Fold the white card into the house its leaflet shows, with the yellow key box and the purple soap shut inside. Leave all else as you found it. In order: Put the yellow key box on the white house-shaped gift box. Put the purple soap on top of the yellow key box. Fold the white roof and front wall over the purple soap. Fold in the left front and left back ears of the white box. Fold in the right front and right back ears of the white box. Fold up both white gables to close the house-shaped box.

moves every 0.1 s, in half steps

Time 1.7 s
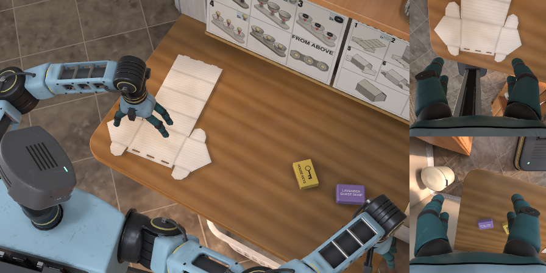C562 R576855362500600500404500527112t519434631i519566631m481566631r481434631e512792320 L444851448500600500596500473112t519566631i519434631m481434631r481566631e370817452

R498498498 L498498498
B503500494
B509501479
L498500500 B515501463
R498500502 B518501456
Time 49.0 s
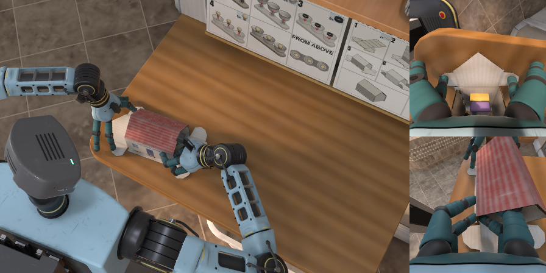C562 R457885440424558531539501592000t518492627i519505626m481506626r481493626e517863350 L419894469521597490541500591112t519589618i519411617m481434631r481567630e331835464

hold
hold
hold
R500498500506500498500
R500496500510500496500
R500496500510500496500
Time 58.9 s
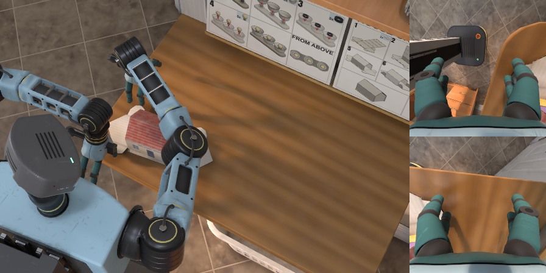C562 R437885501502597523539478590112t518434631i519566631m481566631r481438633e472839421 L409885433486597483537522591112t519566631i519434631m481434631r481560633e345830468

R494478480r500487494 L508478514502500500500r500513495
R494482478r500486494e506508498 L508480518r500514494
R492484474r500485494 L510484520r500515494
R492490474 L510488524r500516493
R490494472r500484493 L512492526r500517492
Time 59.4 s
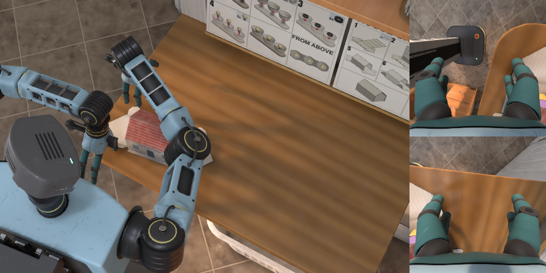C562 R436881498502597522538479590112t518434631i519566631m481566631r481438632e474840421 L410881436486598483537521591112t519566631i519434631m481434631r481560633e346828468

R489500470r500484492 L512498528r500518492
R489508470r500485493 L515504530r500519492
R492510474 L515510530r500515493
R492512474496500502500r500498499 L512514526504500500500r500506497
R490514472490500504500r500503502 L508516520510502496500r500501500
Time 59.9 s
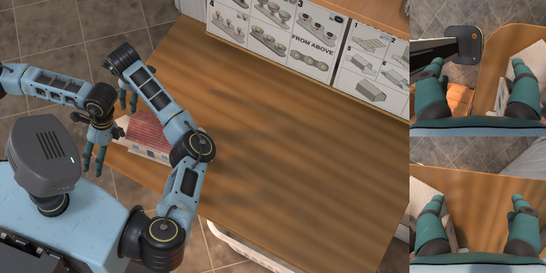C562 R434882493502598521539480590112t518434631i519566631m481566631r481422625e476843419 L413882442486598484537520591112t519566631i519434631m481434631r481578625e346828469

R490522474484500506500r500506503 L506522518516502494500r500497502
R490528476482500506500r500507503 L506528518518502494500r500495503
R492534480482498508500r500507503 L508534518518500494500r500493503
R494538482484498506500r500506503 L508538516516500494500r500492504
R494538484486498506500r500507503 L506540512514500494500r500491504
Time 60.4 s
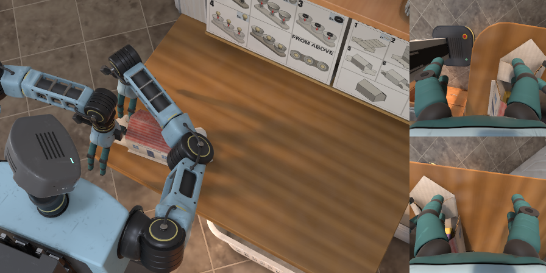C562 R432887488497599510539492592112t518434631i519566631m481566631r481428628e475844419 L414887446490599495538509592112t519566631i519434631m481434631r481573628e346830468

R496536486r500507504 L504536508r500492503
R498526490r500508504 L502526504506500496500r500493503
R500516494498500502500r500508504 L500514502504500498500r500493502
Rr500507503 Lr500494502
Rr500506502 Lr500494502
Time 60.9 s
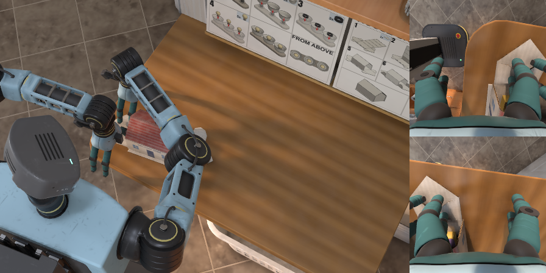C562 R431891486495600505539498592112t518434631i519566631m481566631r481433631e473845419 L415891448494600501538502592112t519566631i519434631m481434631r481568630e345831468

Lr500493503
Rr500506502
Rr500506502
Lr500493503
Rr500506502
Lr500493503
Rr500507502 L500506498
hold
Lr500492503
hold
R502496500 L500496498
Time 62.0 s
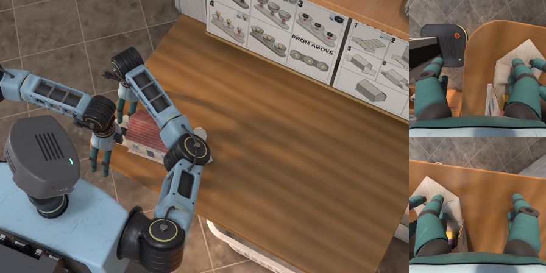C562 R431891486494600504539499592112t518434631i519566631m481566631r481433630e473845419 L415891448494600501538501592112t519566631i519434631m481434631r481567631e345831468

R502480502 L500480494
R504458504r500507503 L498458490
R504436508 L496436484
R510430520504500498500r500502501 L490432472496500502500
R517438540508500498500r500497499 L483442452494500504500r500502499
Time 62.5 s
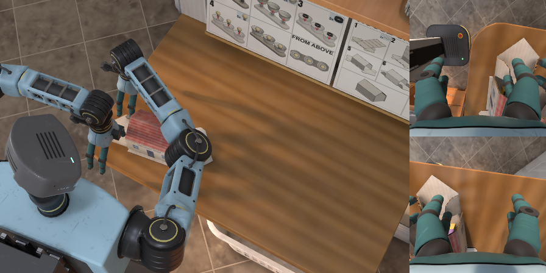C562 R432882489495600506539497592112t518434631i519566631m481566631r481440633e474842420 L414882445493600499538503592112t519566631i519434631m481434631r481560633e345828468

R531460557512500496500r500495498e474460514 L481462434488500506500r500505498
R543484565516500492500r500495498 L485484420482498506500r500506498
R565502553518500490500r500496499 L506502414480498506500
R587510528516500488500 L540512413480498502500
R612514500512500488500 L579514419484500498500e598516498
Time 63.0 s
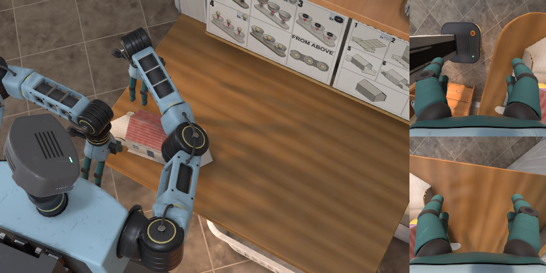C562 R443880499501599515538486591112t518434631i519566631m481566631r481434631e472836422 L414880430490599489537514592112t519566631i519434631m481434631r481565632e350828469

R634516474508500488500 L613516424488500494500
R645518455504500486500 L633516428490500492500
R649516445500500486500 L643516429490500490500
R647518443498500486500e599526442 L643518431490500488500
R643518445498500488500 L639518434492500488500
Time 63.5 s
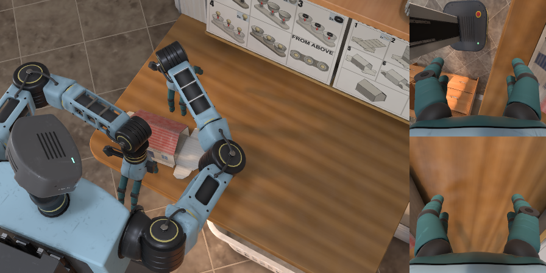C562 R471883491509598517537480591112t518434631i519566631m481566631r481434631e494842413 L440884416493598481538520590112t519566631i519434631m481434631r481565632e375831465

R631518452498502490500 L625518440494500488500
R613518458498502490500 L609518448494500490500
R581516469 L579516461
R546510481 L546512477
R518504490500500498500
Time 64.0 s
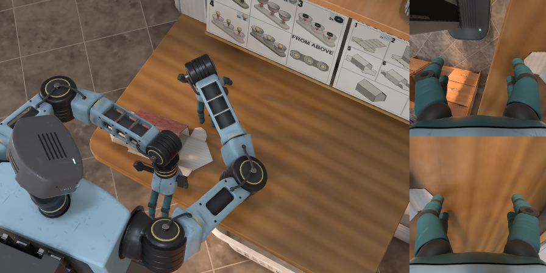C562 R490887484514598517536479591112t518434631i519566631m481566631r481434631e506844403 L458887407497597478539522589112t519566631i519434631m481434631r481565632e392834456

R504500496 L504502498
hold
hold
hold
hold
R496498500 L496498500
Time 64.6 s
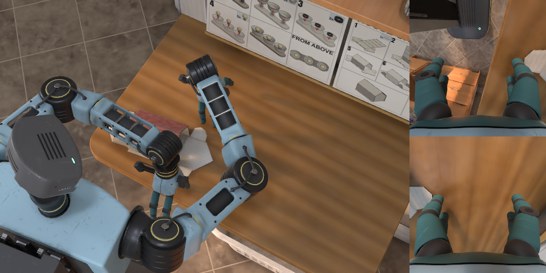C562 R491887484514598517536479591112t518434631i519566631m481566631r481434631e507844402 L459887407498598478539521590112t519566631i519434631m481434631r481565632e393834455

R494498500
hold
hold
hold
R496508496 L498508504
R494516494 L498516508502498500500
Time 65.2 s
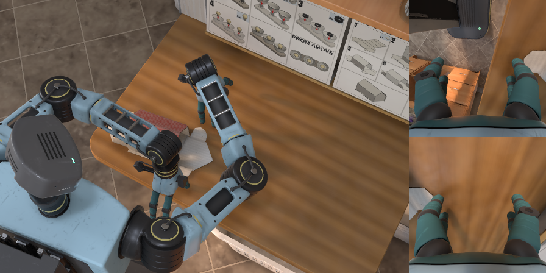C562 R490887484514598517536479591112t518434631i519566631m481566631r481434631e506844403 L459887407498598478539521590112t519566631i519434631m481434631r481565632e392834455

R492520490 L498520512
R492516488 L500516512
R492508486 L502510512
R492504484 L504504514500500498500
R494502486 L502502512
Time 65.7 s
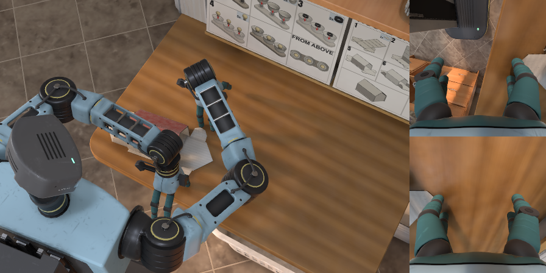C562 R489890482514598517536479591112t518435632i519566631m481566631r481434631e507846401 L459890410498598479538520590112t519565631i519434631m481434631r481565632e392835455

R496502490
R498498494 L500498506
R498494494t501495498 L500492506t500504498
R496486494t501494497 L500486506t500505498
R496478492t501493497 L500478506t500507497
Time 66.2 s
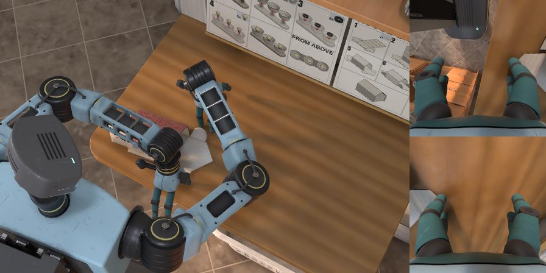C562 R489889481514598517536479591112t519438633i519566631m481566631r481434631e508846401 L460889411499598478539520590110t519561633i519434631m481434631r481565632e392835456

R494474490t500492497 L500474506t500509497
R494474488t500491497 L502474508
R492476486t500490496 L502476512t500510496
R492476484t500489496 L504476514t500510495
R490478482t500488495 L504478518t500511495
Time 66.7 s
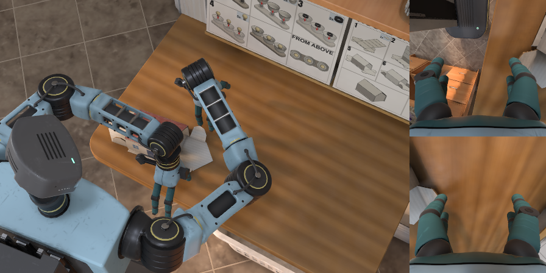C562 R488884479514597517536478591111t519439633i519566631m481566631r481434631e509844400 L460884412499598478538521590111t519562633i519434631m481434631r481565632e392832456

R490482480t500486494 L506480520t500512495
R488486476e502508494 L506486524t500513495
R488492474t500486494e504508492 L508490526
R488498472t500486494e506510488 L511494530t500512495
R488504472 L511500532
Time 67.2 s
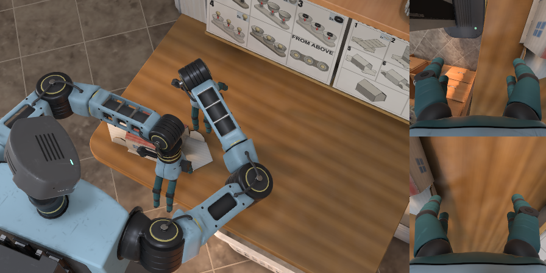C562 R486880475514598516536480591112t518427628i519566631m481566631r481434631e510844399 L462880416499598480538519590112t518571629i519434631m481434631r481565632e392830456

R490506474t500497498 L511506532
R488504472t500502501 L508506528t500499500
R488508472496500500500t500505503 L506510524504500498500t500496502
R488516472490500504500t500507503 L506516520510500496500t500495503
R490524476484500506500t500507503 L506524520514498494500t500494503
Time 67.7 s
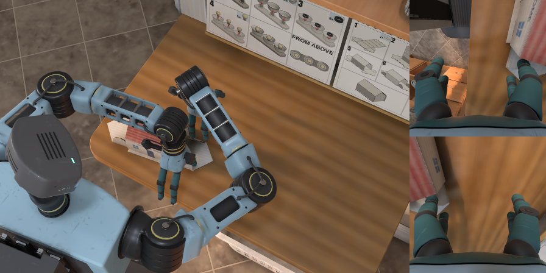C562 R484882470513598515536481591112t518427628i519566631m481566631r481434631e512846396 L464882422499598481539518590112t518574628i519434631m481434631r481565632e392830456

R492530478482502506500t500507503 L506530520516498494500t500493503
R492536480482502506500t500507503e498498504 L506536518518498494500t500493503
R492538482484502506500t500507503e500496504 L506538516516498494500t500492503
R494538486488500504500t500507503 L504540512514500494500t500492503
R494536490492500502500t500508503 L502536508t500492503
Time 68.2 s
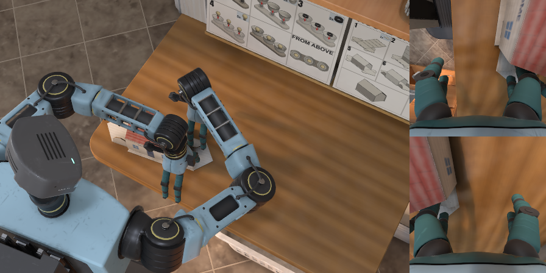C562 R482889466508600503538494592112t518431630i519566631m481566631r481434631e511846397 L466889426504600492538506592112t518569630i519434631m481434631r481565632e392831456

R496526494t500508503 L500528502504500496500t500492503
R498516496498500500500 Lt500492503
Rt500508503 L498508498
L498508498498500500500t500493503
Rt501506503
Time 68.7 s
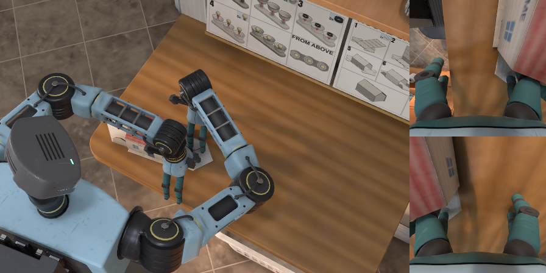C562 R482891465507600499538498593112t518434631i519566631m481566631r481434631e511847397 L466891426506600496538501592112t518568630i519434631m481434631r481565632e392831456

L498506498t500493503
Lt500492503
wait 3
Lt501492503
Rt500506502 Lt501491503
hold
hold
R498498502 L496496498
R500480502 L496480496
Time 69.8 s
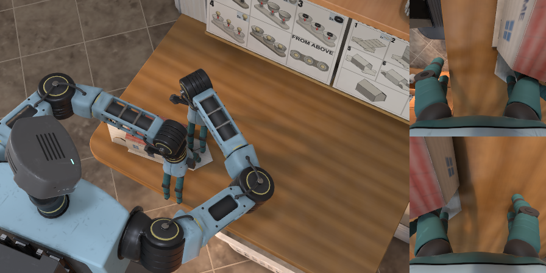C562 R482891465506600498538499593112t519434631i519566631m481566631r481434631e511847397 L466891427506600497539501592112t519566631i519434631m481434631r481565632e392831456

R500458506 L494458492t500492503
R502436510t500504501e508454514 L494436488
R506430524504500498500t500501499e506436522 L488432474496500502500t499500500
R515440542506500496500t500497498e498436528 L479442454494500504500t499504499
R527460558510504496500t500495498 L467462441490502504500t500507497
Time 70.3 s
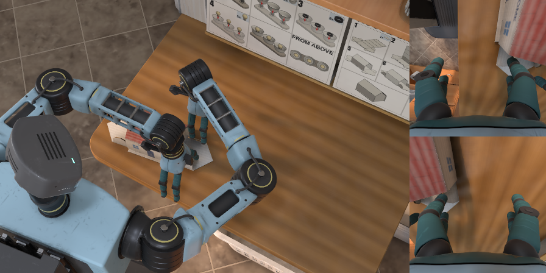C562 R484881468508600501538496593111t519439632i519566631m481566631r481434631e512839400 L465881423505600494538504592109t519560633i519434631m481434631r481565632e392827457

R537482561510510498500t500495499 L453482435488504506500t500506498
R549498543508526500500 L431496453488510506500
R562510513506546504500 L406504484490518508500
R576518477502568508500 L382508520490526510500
R585524444500586512500 L365510548492532512500
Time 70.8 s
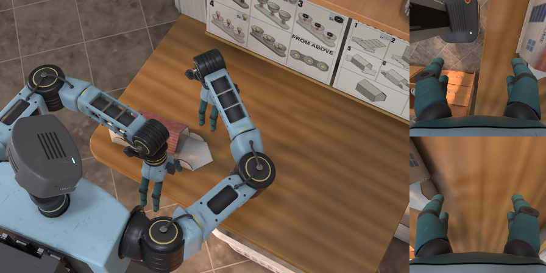C562 R494880475508600503556493583112t519434631i519566631m481566631r481434631e512836401 L451879416500599487545511589112t519566631i519434631m481434631r481565632e385828461

R583524423498596512500 L353510565492536514500
R570522407500602508500 L349510573492538514500
R548516395500602500500 L347512575492538514500
R522512384500604492500 L345512577492538514500
R502508378500604486500 L347512577494540514500
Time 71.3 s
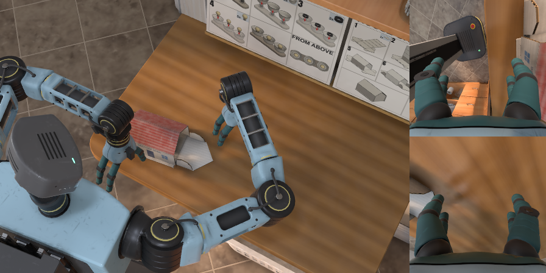C562 R507885457505600501596495529112t519434631i519566631m481566631r481434631e522840383 L423881430490598483564519574112t519566631i519434631m481434631r481565631e358829469

R488506376500602482500 L353510581494542514500
R482508384500594480500 L371510586496552510500
R478514400498580482500 L396510598498568506500
R481516426498560488500 L424510611500584500500
R487512458 L448510623502598496500
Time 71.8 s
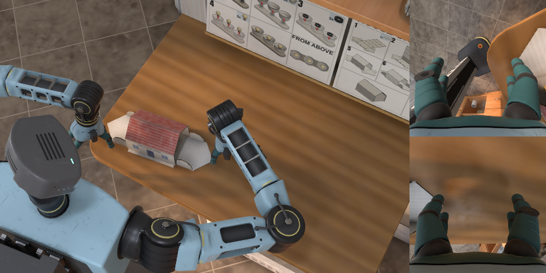C562 R504887436515599495594484469112t519434631i519566631m481566631r481434631e527840369 L399883449480597487586524545112t519566631i519434631m481434631r481565632e335828466

L462510631502606494500
R496502492 L470510633504610492500
L476512622504604492500
L484518604504590492500
L489518576504566494500
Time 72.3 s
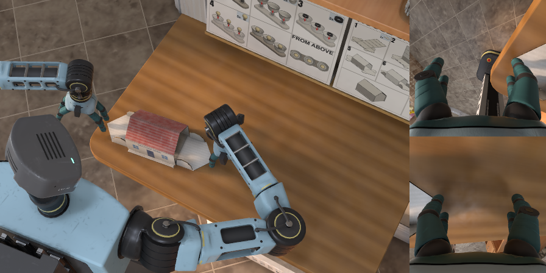C562 R503888434516599494591483463112t519434631i519566631m481566631r481434631e527841368 L394886473481598502596519479112t519566631i519434631m481434631r481565632e328827464

L495512546504540496500
L496506522
hold
hold
hold
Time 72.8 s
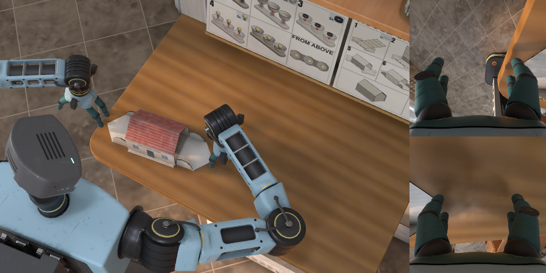C562 R503888434516599493591483463112t519434631i519566631m481566631r481434631e527841368 L393888479484598506591517462112t519566631i519434631m481434631r481565632e327827464

R498508500500502498500 L504508496
R498516502 L508516494502500498500
R494520502 L512520492
R488516504 L516518490
R480510506 L518510490
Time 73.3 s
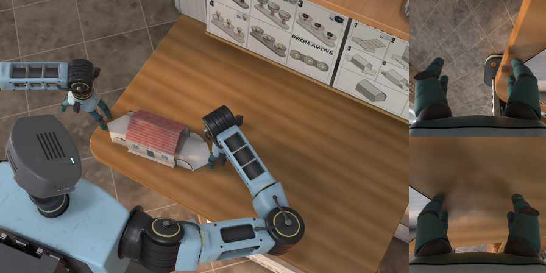C562 R502890434516598493591482462112t519434631i519566631m481566631r481434631e526842369 L395890478484599507591517463112t519566631i519434631m481434631r481565632e328828464

R478504506 L520504490
R482502504 L516502492
Lt500501499r500501499
R492498502t500498499r500498499 L506498496r500504498
R494492502t500496498r500496498 L504490496t500505498r500506498
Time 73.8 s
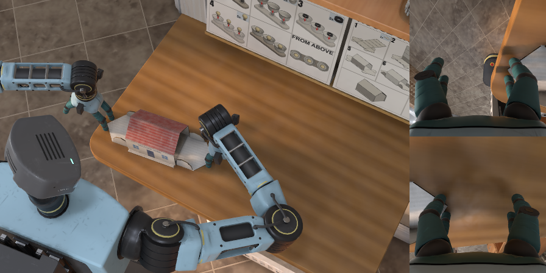C562 R500890435516598493591482462112t519438632i519566631m481566631r481438633e526843371 L398890477485599507591517463111t519562632i519434631m481434631r481561633e330828465

R494480502r500495498 L504480496t500506498r500507497
R492470502t499494498r500493497 L506470496t500507498r500508497
R490462500t499493498e502480512 L508462494t499507497r500509496
R486460502t499492497r500491496e502472518 L510460494t499508497r500510496
R484460504t499491497r500490496e502468520 L514460492
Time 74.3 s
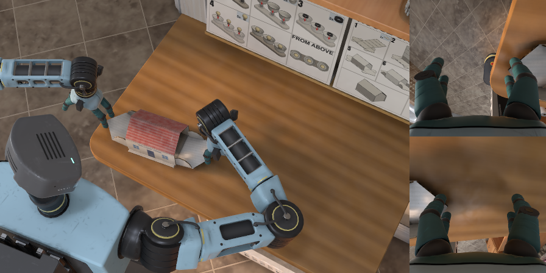C562 R499885436517598493590481462112t519438633i519566631m481566631r481438632e526840372 L398885477484598507591518463112t519563632i519434631m481434631r481562632e331827465

R482464504t499491496r500490496e502472518 L516464492t499509496r500511496
R486474504t498490496r500489495 L514474492r500512495
Rt498489495r500488495 Lt498510496r500513495
Rr500487495
Rt498488495r500487495 Lt498511495r500514494
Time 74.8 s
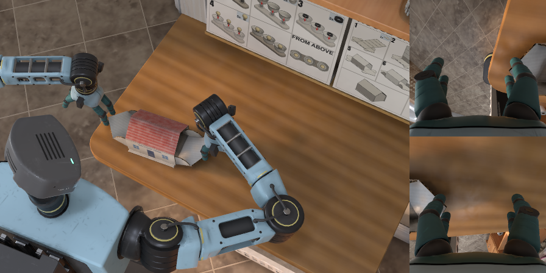C562 R498880436517598493591482462112t519437632i519566631m481566631r481437632e527836374 L400881477484598507591517463112t519564632i519434631m481434631r481562632e332825466

Rt498488495r500486494 Lr500515494
Rt498488494 Lt498511495r500515493
R500504498t498488494r500486494 L496504500t497512495r500516493
R514510492502500504500r500485493 L482510506498502496500r500516492
R528526486504500508500t497488494 L470524511496502492500r500516492
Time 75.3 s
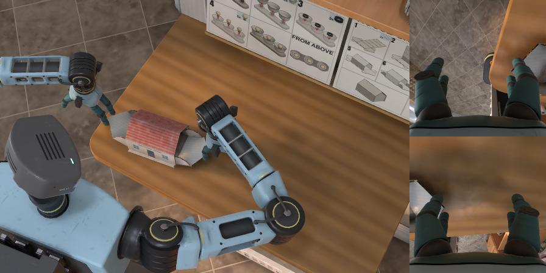C562 R499881436516598493591483462112t519432630i519566631m481566631r481433631e527836373 L398881477485599507591516463112t519569630i519434631m481434631r481568631e331825465

R534544483506500514500 L464544513494502486500r500514493
R530556485508500518500t497493497 L468556511494500482500
R516560490508498520500t498497499r500494497 L480560504494500480500t498502499r500507496
R504548496506498516500t499501501r500498499 L494548500494500484500t499499500r500503498
R492532500t500503502r500499500 L506532496t500497501r500500499
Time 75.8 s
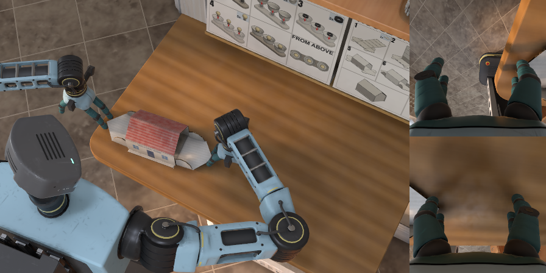C562 R503891434505600498592494461112t517427628i519566631m481566631r481427628e529837364 L394891479496600502592505462112t517573628i519434631m481434631r481574628e322829461

R486516504t500504502r500501501 L514516494t500496501r500499500
R480506504502500502500t500504502r500501501 L516508492t500496501r500500501
R480498506502500502500t500503501r500500499 L518498492500500498500t500497501r500500501e514494508
R480488504502500504500t501501501r500499499 L516488492500500496500t501499501
R480480506502500506500t501499500 L518478492500500494500r500504498
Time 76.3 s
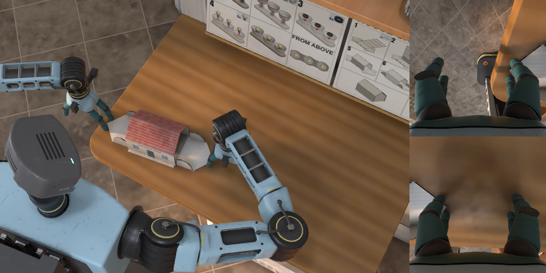C562 R501892435503600499592497461112t518437633i519566631m481566631r481437632e528838365 L397892478497600501592503462112t518563632i519434631m481434631r481563633e324829462

R478470506502500506500 L520470490498500492500
R470464511t500495498r500491497 L528462488t500506498r500509496
R462458513502500504500t500492497r500489496 L534458483
R456456517t499489495r500485494 L542458481t499511496r500515494
R448460519t498485494r500480493 L550460477t499515495r500519493
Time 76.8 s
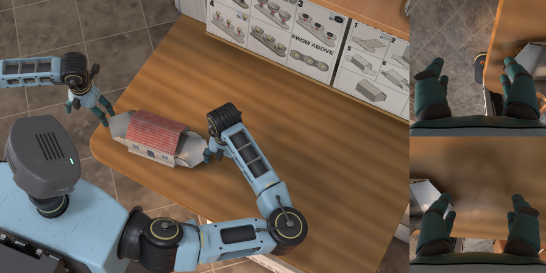C562 R496884437501600499592499461105t520445635i519566631m481566631r481447635e528837367 L401884476500600501592500462104t520555634i519434631m481434631r481553635e325827463

R444464521t498481492r500475491 L556464477t498520493r500524491
R448466521t499492497r500489496 L552466479t499508497r500511495
R454468517t500502501r500503501 L546466481t500498501r500497501
R456472513t500505503r500507503 L540472479t500495502r500493503
R462480511 L534482481t500496502r500494503
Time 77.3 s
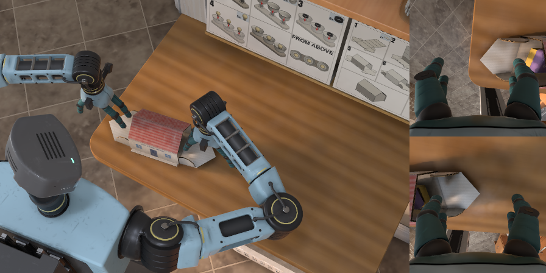C562 R486878441501600500592499461112t518432631i519566631m481566631r481431630e526838376 L411878472500600500592500462112t518568631i519434631m481434631r481569630e334825466

R468488511 L528490486
R474494508t500501500 L522494490
R480498506r500501500 L518496492t500499500
R486498504 L512498494
hold
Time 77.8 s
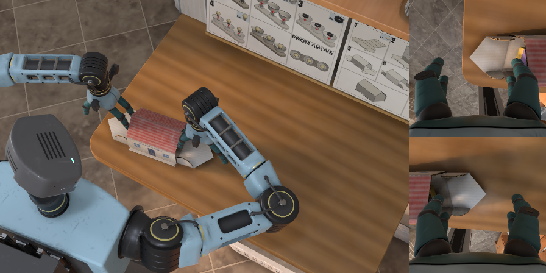C562 R482877443500600500592499461112t518434631i519566631m481566631r481435632e524838381 L416877470500600500592500462112t518566631i519434631m481434631r481565631e339825468

hold
R496500498
hold
Rr500497499 Lr500502499
R502500498 L496500500
R524500494500498496500t501499500r500496499 L476500510502500504500r500503498
R552502485498498492500 L452502525504500508500
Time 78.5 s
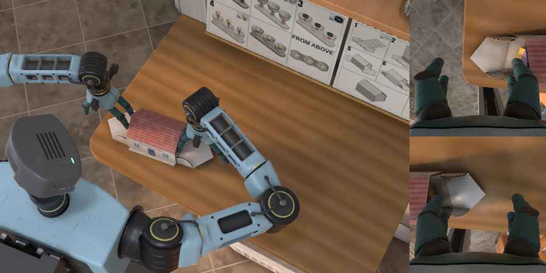C562 R484878442501600500592499462112t519433631i519566631m481566631r481433631e524838380 L414878471500600500592501462112t518566631i519434631m481434631r481566631e339825467

R578512475496500488500r500499499 L427512535506500512500r500501499
R589524466494500486500t500501500r500501500 L411524540506500516500r500500501
R589540462494500484500 L409540536506500518500
R581550465494500482500 L417550531506500518500r500499501
R556552475494500482500 L442552521506500516500
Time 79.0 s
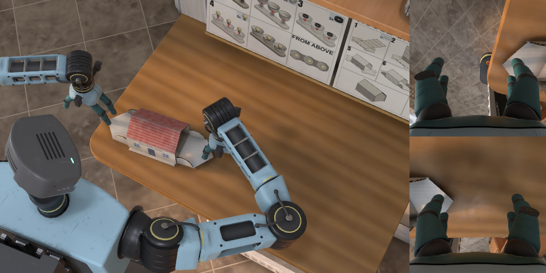C562 R500884436510599496592489462112t519434631i519566631m481566631r481433631e527836371 L398884479490599504592511462112t518566631i519434631m481434631r481566631e329826465

R532548485494500484500 L466548511506500514500
R506536496 L492536502
R490524502 L506524496
R482512504 L516514492
R480506504 L516506492
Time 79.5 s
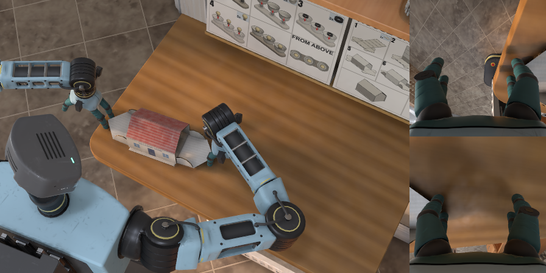C562 R501890436516598493591483462112t519434631i519566631m481566631r481433631e527838371 L397890479485599507591517462112t518566631i519434631m481434631r481566631e330828465

L512502492
R490498502 L508498494
R494494500t499498499 L506494496500500500500
R494488500t499497499 L504490496t500503499r500503499
R494482502502500502500t499495499r500497499 L506482496500500498500t500504498r500504498
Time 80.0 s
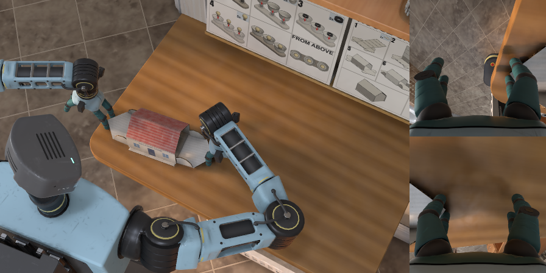C562 R500890436516598493591483462112t519437632i519566631m481566631r481436632e527839372 L398890479484598507591517462112t519563632i519434631m481434631r481563632e331828465

R492478502502500504500t499494498r500496499 L506478496498500496500t500505498r500505498
R490474502502500508500 L508474494498500492500t500506498
R488474502504498510500t499493497r500495498 L510474494496500490500r500506497
R486474504504498512500 L512474494496500488500t500507497r500507497
R482474504506498512500t499492497r500494497 L514474492496500488500
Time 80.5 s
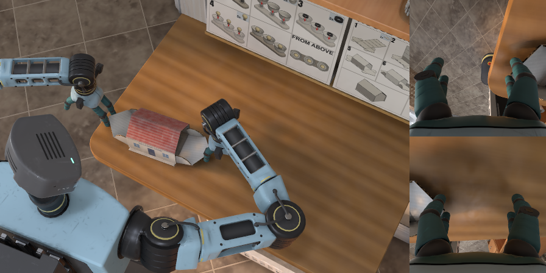C562 R499885437511599496592488462112t519437632i519566631m481566631r481436632e527838371 L399885478489599505592512462112t519564632i519434631m481434631r481563632e330827465

R480476504504500512500t499492496 L518476492496500488500t499507497r500508497
R478478506504500512500t499492496r500493497 L520478490496500488500t499507497r500508497
R478480506504500512500t499494497 L520480490494500488500e498492500
R478482506504500512500t500495498 L520480490494502488500r500506497e498492500
R484486504t500497499 Lr500504498e498494500
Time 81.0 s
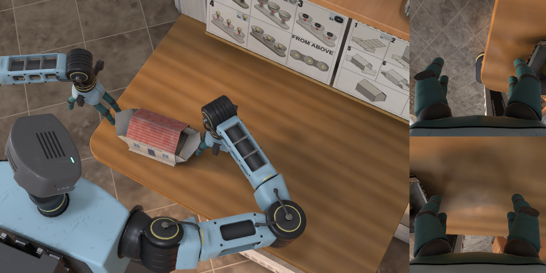C562 R495881438503600498592497462112t518430629i519566631m481566631r481430630e527837371 L403881476497600501592503462112t519570629i519434631m481434631r481569630e329826465

Rr500499500 L508490494
R496494500502500502500t501500500r500503501 L502496496500500498500t499500500r500501499
Rt500501501r500504502 Lt500499501
Rt500502501 L500498498t500498501r500499500
Rr500502501 Lt500498501
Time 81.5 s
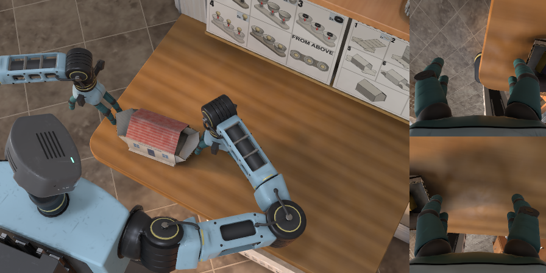C562 R494880439502600499592498462112t518432631i519566631m481566631r481433631e527836371 L404880476498600501592502462112t518569630i519434631m481434631r481568630e329825465

Rt500501500 Lt500498501r500500501
Lt500498501r500500501
R496498500 L502498498500500498500
R486494504500500502500t501500500 L512494494
R474490508502500504500 L522490488498500496500
